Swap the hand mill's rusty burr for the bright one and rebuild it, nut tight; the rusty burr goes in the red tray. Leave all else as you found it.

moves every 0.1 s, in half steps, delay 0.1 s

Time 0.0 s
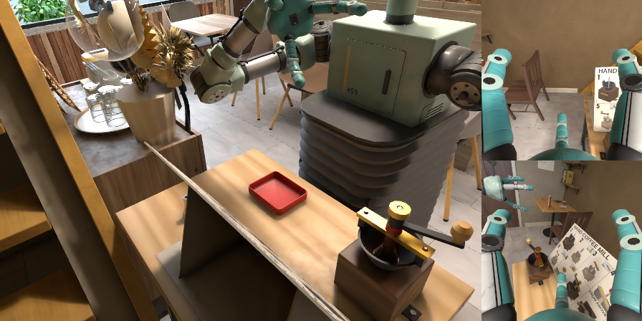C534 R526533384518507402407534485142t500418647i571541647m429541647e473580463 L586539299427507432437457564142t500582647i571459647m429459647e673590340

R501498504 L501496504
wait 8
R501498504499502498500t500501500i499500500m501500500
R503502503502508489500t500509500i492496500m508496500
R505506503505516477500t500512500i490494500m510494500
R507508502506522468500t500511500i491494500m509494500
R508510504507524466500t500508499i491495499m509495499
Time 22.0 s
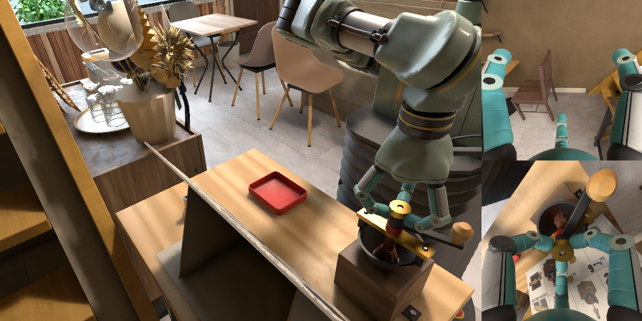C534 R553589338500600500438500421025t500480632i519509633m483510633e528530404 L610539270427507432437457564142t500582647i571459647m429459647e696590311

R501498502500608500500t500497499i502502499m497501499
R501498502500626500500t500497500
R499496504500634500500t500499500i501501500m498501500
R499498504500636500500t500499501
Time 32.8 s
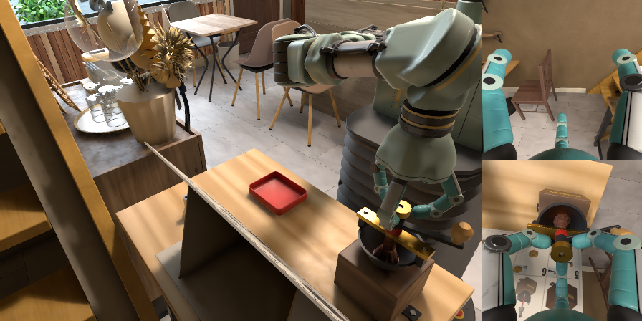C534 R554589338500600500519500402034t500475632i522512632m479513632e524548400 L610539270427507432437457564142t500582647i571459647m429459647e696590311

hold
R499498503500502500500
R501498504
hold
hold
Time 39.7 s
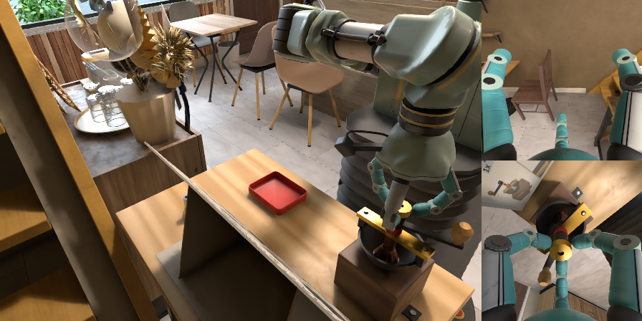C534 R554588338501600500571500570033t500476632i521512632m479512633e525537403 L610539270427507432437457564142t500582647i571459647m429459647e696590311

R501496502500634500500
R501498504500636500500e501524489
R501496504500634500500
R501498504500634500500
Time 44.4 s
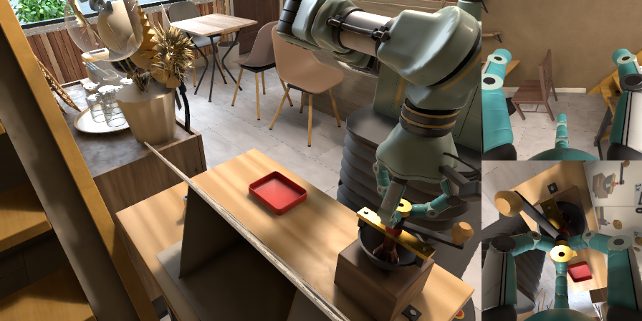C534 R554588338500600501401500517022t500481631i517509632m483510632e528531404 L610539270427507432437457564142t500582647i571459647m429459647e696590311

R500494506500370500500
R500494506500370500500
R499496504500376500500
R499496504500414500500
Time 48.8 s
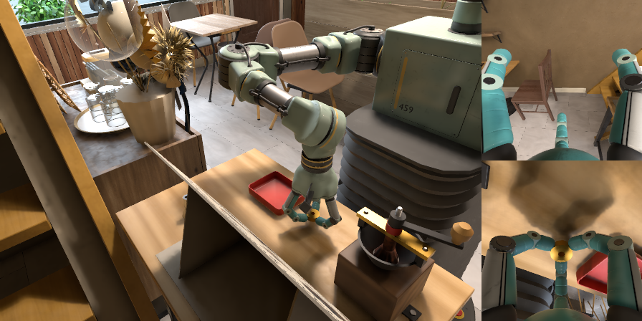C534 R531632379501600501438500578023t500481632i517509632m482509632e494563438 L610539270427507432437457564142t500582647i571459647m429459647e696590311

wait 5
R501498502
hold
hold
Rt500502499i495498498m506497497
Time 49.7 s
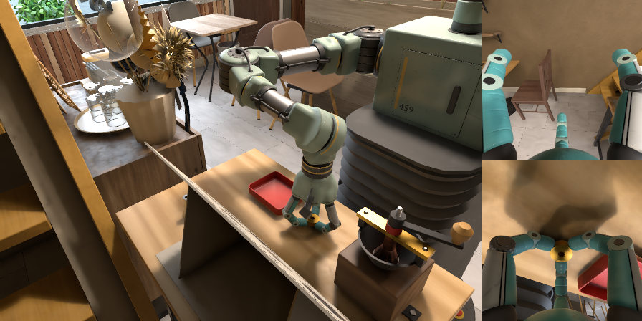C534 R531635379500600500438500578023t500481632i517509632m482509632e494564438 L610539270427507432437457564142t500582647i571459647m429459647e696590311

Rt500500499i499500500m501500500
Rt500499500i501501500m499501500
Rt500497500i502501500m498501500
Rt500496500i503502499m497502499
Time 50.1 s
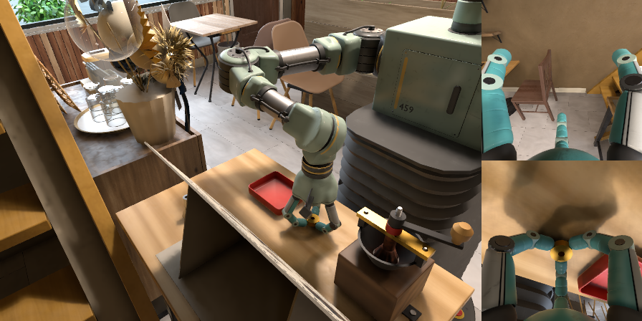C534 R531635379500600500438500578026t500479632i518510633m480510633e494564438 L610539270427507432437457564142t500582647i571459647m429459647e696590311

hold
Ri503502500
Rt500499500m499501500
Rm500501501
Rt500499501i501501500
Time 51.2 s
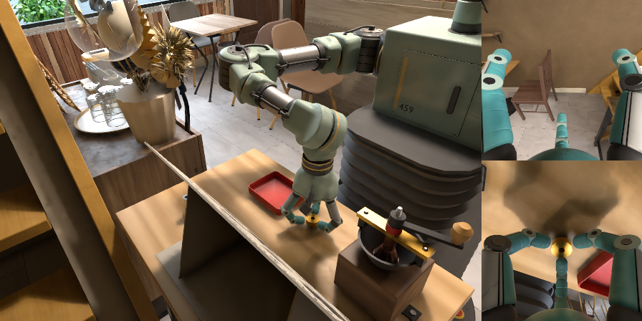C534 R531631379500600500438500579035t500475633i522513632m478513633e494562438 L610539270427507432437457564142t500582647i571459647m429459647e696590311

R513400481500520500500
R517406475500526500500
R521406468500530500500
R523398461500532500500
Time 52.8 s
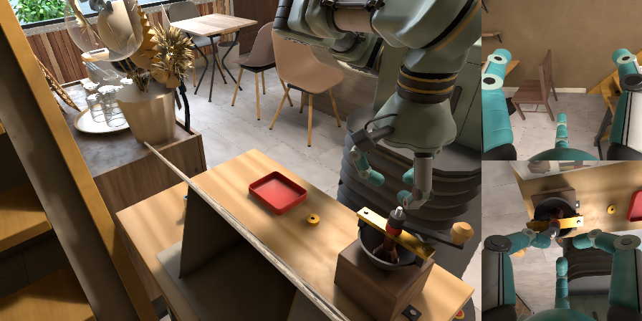C534 R553580340500600501503499600035t500475633i522513632m478513633e526530405 L610539270427507432437456564142t500582647i571459647m429459647e696590311

R504560499
R501546504
R501528504
hold
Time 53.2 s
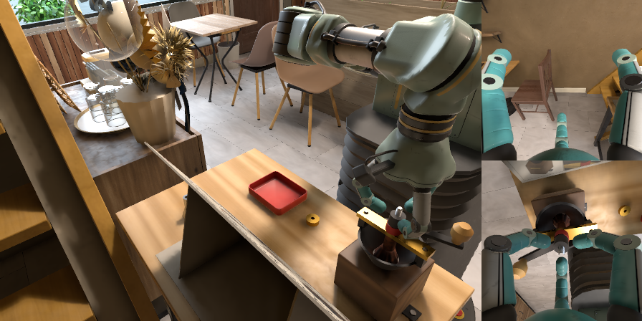C534 R554591338500600500505500600035t500475633i522513632m478513633e525539402 L610539270427507432437457564142t500582647i571459647m429459647e696590311

hold
hold
Rt500505500i496498500m504498500
hold
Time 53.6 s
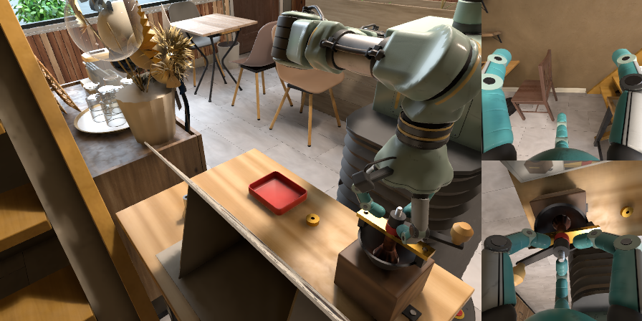C534 R554593338500600500505500600035t500475633i522513632m478513633e524540402 L610539270427507432437457564142t500582647i571459647m429459647e696590311

Rt500505500i496498500m504497500
Rt500504500i496498500m504497500
Ri496498500m504497500
Rt500503500i496497500m505498500
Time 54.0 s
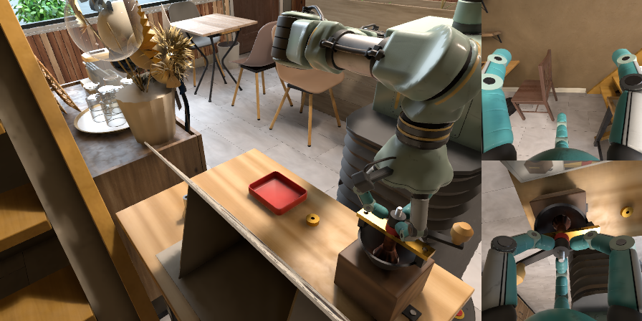C534 R554593338500600500505500600023t500481633i517510633m483510633e524540402 L610539270427507432437457564142t500582647i571459647m429459647e696590311

Rt500504500i496497500m505498500
Rt500499500i496497500m502499500
Rt500505496i492496494m508495494
Rt500511491i485491487m516491486
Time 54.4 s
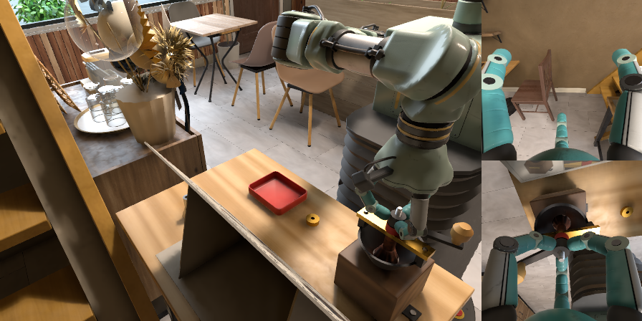C534 R554593338500600500505500600018t500482633i515508633m486508634e524540402 L610539270427507432437457564142t500582647i571459647m429459647e696590311

Rt500513491i484491486m517490486
R501486502t500511493i486492488m515491488
R501472502i486492489
R501452502
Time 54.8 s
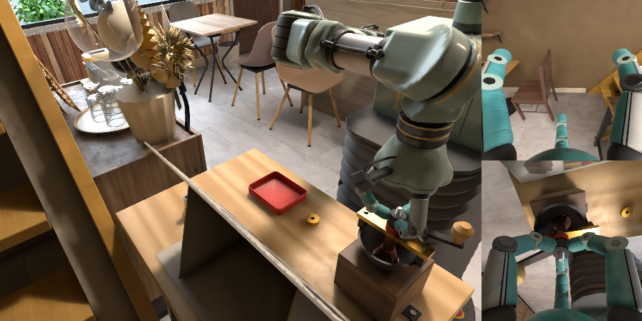C534 R554592338500600500505500600016t500483632i514508632m487508632e524539402 L610539270427507432437457564142t500582647i571459647m429459647e696590311

R499438504i485491487m516490487
R493428511500502500500t500513491i483490485m518489485
R484428520500506500500i482490485
R465446539500512500500t500514490i481489484m519489483
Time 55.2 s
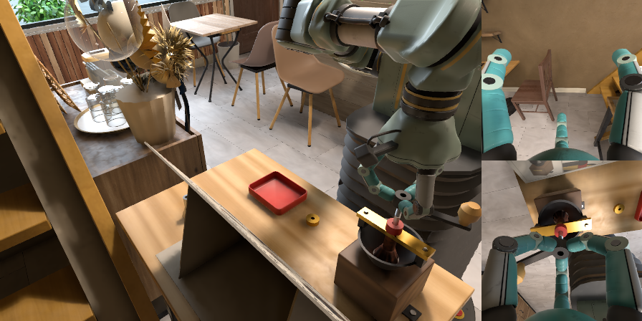C534 R553582339500600500506500600016t500483632i514508632m487508632e527533404 L610539270427507432437457564142t500582647i571459647m429459647e696590311

R444470559500518500500t500515490i480488483m520488482
R425490578500520500500i480488482
R414498590499522498500
R409508594499522498500e419518586
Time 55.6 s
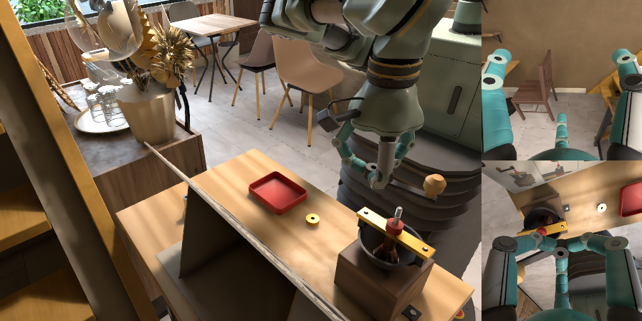C534 R543577349500600500516500599016t500483632i514508632m487508632e520529413 L610539270427507432437457564142t500582647i571459647m429459647e696590311

R414524590500522500500
R427554577502524499500
R446586558502526499500
R468610536502526499500
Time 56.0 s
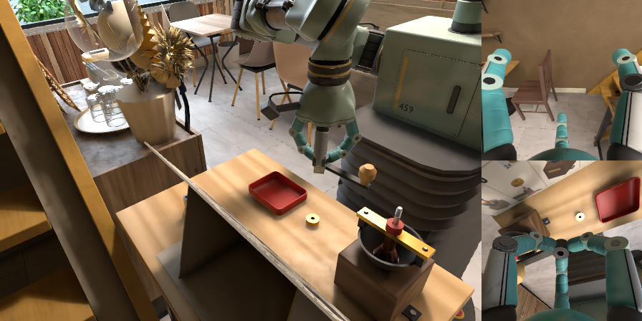C534 R528583364501600500531500595016t500483632i514508632m487508632e506533429 L610539270427507432437457564142t500582647i571459647m429459647e696590311

R486622520500524500500
R496626508500524500500
R499628504500522500500
R501628504500520500500e487598494
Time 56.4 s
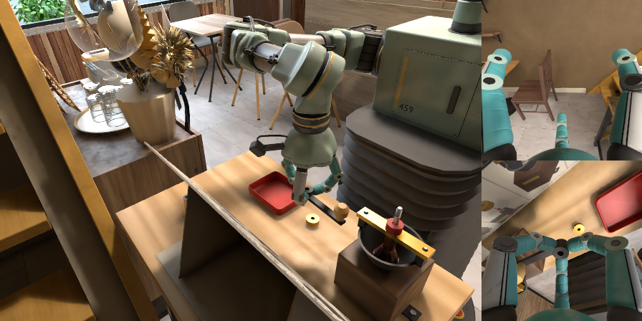C534 R525605367501600500545499589016t500483632i514508632m487508632e499548432 L610539270427507432437457564142t500582647i571459647m429459647e696590311

R501622504498520501500e492598494
R501606504498514501500
R501586502
R501558502
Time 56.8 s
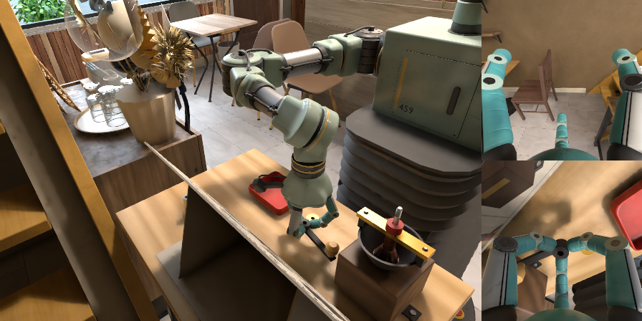C534 R525627367501600500554499584016t500483632i514508632m487508632e497565432 L610539270427507432437457564142t500582647i571459647m429459647e696590311

R501536502
R501516504
hold
hold
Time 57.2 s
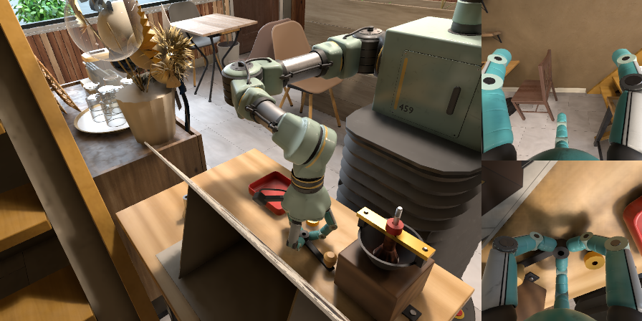C534 R525634367500600500554500584016t500484632i514508632m487508632e497570432 L610539270427507432437457564142t500582647i571459647m429459647e696590311

hold
R501500502t500511493i484490487m516490488
Rt500504497i494496496m506496496
R501498502t500499500i501500500m499500500
Rt500498500i502501500m498501500
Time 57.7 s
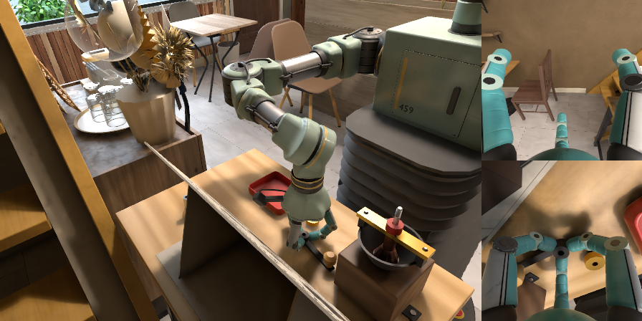C534 R525634367501600500554500584016t500483632i514508632m487508632e497571432 L610539270427507432437457564142t500582647i571459647m429459647e696590311

Rt500497500i503502500m497502500
Rt500496500i503502500m497502500
Rt500493500i506503500m494504500
Rt500496500i505503500
R499498503500502500500
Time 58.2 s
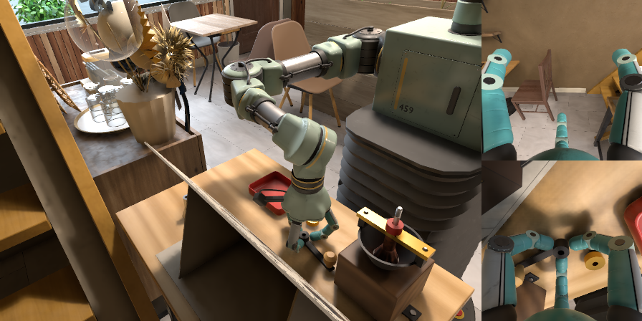C534 R525634367501600500554500584026t500478632i518510633m482510632e497571432 L610539270427507432437457564142t500582647i571459647m429459647e696590311

hold
hold
R501496502
hold
hold
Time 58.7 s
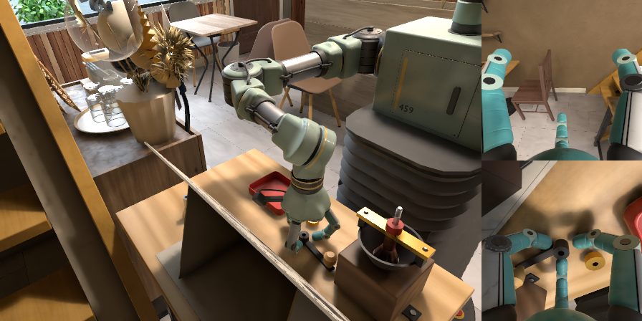C534 R525634367501600500555500583033t500476632i521512633m479512632e497571432 L610539270427507432437457564142t500582647i571459647m429459647e696590311

R501490504
R501460504
R503426501500502500500
R508400493500508500500
R518388485500512500500
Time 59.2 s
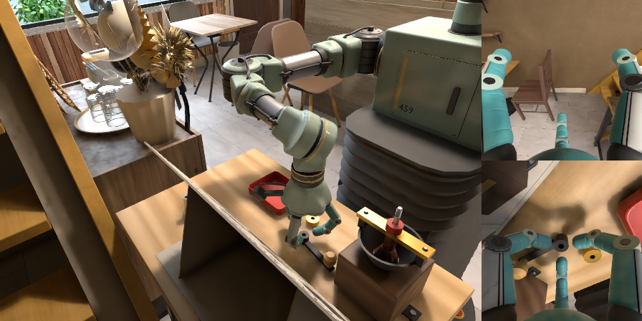C534 R525628367500600500555500583033t500476632i521512633m479512632e497567432 L610539270427507432437457564142t500582647i571459647m429459647e696590311

R528384476500516500500
R535382471500516500500
R538382468500516500500
R539380466500516500500
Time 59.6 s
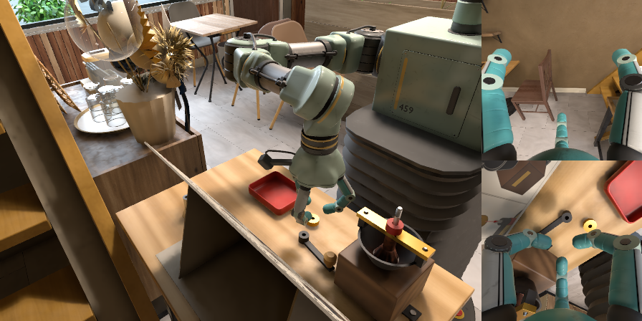C534 R529608363500600500562500578033t500476632i521512633m479512632e500553427 L610539270427507432437457564142t500582647i571459647m429459647e696590311

R542382463500518500500
R549390456500520500500
R561412443500518500500e571446434
R576438430500516500500e581466420
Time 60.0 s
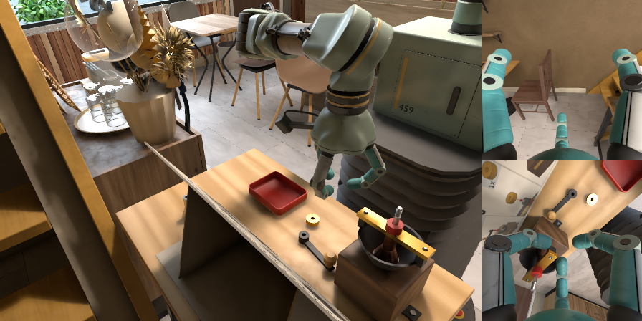C534 R536587356500600500571500571033t500476632i521512633m479512632e509539420 L610539270427507432437457564142t500582647i571459647m429459647e696590311

R583472421500516500500
R580500424500516500500
R556532447498514501500
R529556473
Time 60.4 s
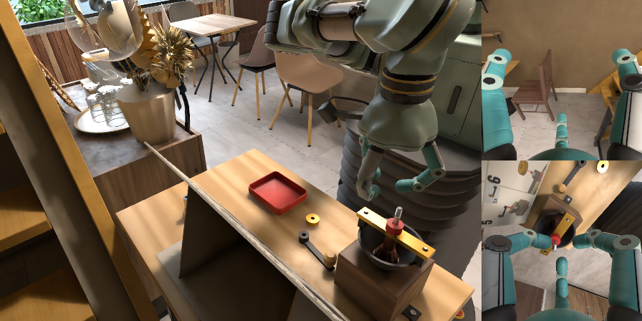C534 R550581342500600501578499563033t500476632i521512633m479512632e523535406 L610539270427507432437457564142t500582647i571459647m429459647e696590311

R508570493
R503570501
R501556504
R503538503
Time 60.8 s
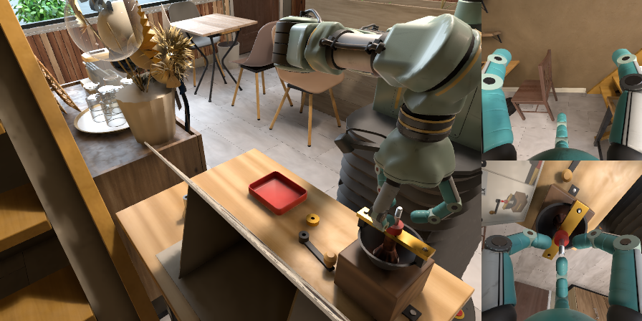C534 R553592338500600500580500560033t500476632i521512633m479512632e524542402 L610539270427507432437457564142t500582647i571459647m429459647e696590311

R501518504
hold
hold
hold
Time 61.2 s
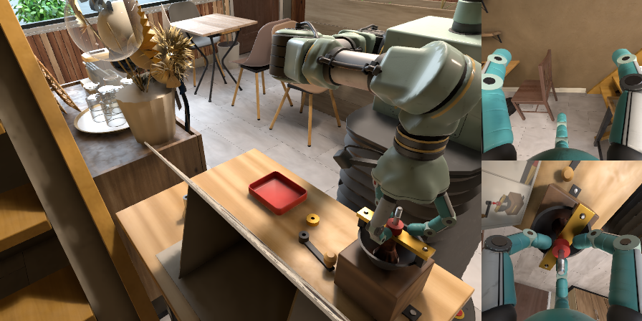C534 R554597338500600500580500560033t500476632i521512633m479512632e523546401 L610539270427507432437457564142t500582647i571459647m429459647e696590311

hold
Rt500504500i496498500m503498500
Rt500505500m504498500
Ri496497500
Rt500503500i496497500m504498500
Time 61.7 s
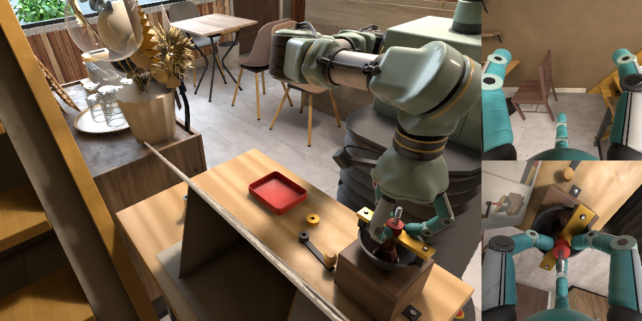C534 R554597338500600500580500560027t500480632i518511633m481511632e523546402 L610539270427507432437457564142t500582647i571459647m429459647e696590311

Rt500503500i496497500m504498500
Ri496498500m504498500
Rt500498500i498499500m499500500
Rt500501498i496498497m503498497
Rt500504497i492496494m507495495
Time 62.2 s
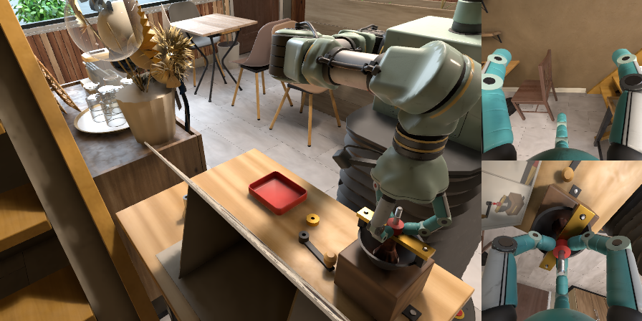C534 R554597338500600500580500560021t500481632i515509633m484510633e523546402 L610539270427507432437457564142t500582647i571459647m429459647e696590311

Rt500506496i491495493m509495494
Rt500504498i494497496m507497496
R501488504
R501474504
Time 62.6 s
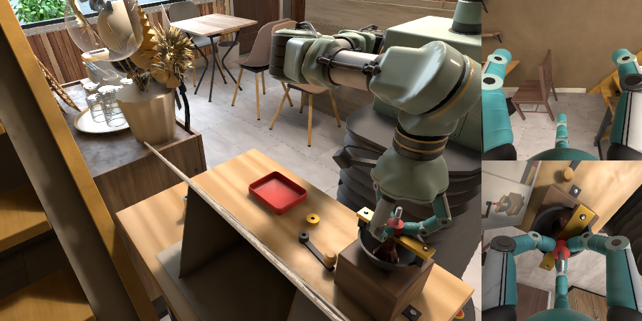C534 R554597338500600500580500560019t500482631i514507631m485508631e523546402 L610539270427507432437457564142t500582647i571459647m429459647e696590311

R501456502i493497496m507496496
R501442502t500504498
R501432504500502500500
R496426508500506500500
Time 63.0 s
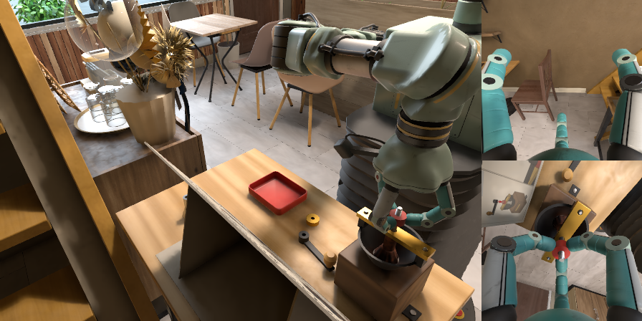C534 R554591338500600500580500560019t500482631i514508632m485508631e524542402 L610539270427507432437457564142t500582647i571459647m429459647e696590311

R479438520500516500500
R459458535500524500500m508496496
R439490550500528500500t500505498i492496496e449508543
R431516557500528500500
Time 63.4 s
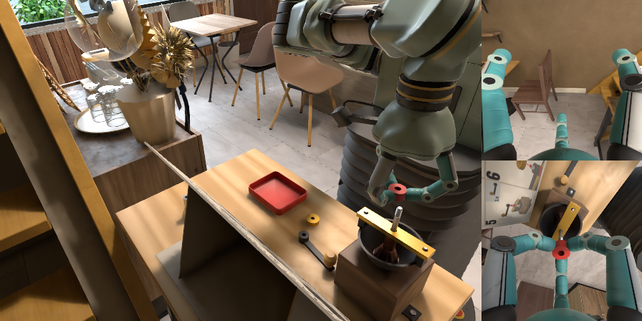C534 R550580341500600500584500554019t500482631i514508632m485508631e524534405 L610539270427507432437456564142t500582647i571459647m429459647e696590311

R436538553500530500500i492496495m508496495
R444550546500534500500t500505497
R446566546500536500500i491496494
R441580550502538499500
